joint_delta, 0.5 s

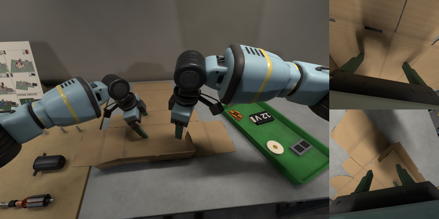R joints 112 28 -89 104 89 -91 12, 466 -90 110, 0 0 -100, -90 44 0, 65. L joints 98 22 -83 77 88 -71 -38, 563 42 17, 0 -35 -94, 100 0 0, 108. Torso joints 434. Base. Head -5 46. Camera 177 -7 496, 69 -6 -72, -9 -100 0

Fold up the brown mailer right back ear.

R478495505294489526785533 L488497491499485516503502 B500500500
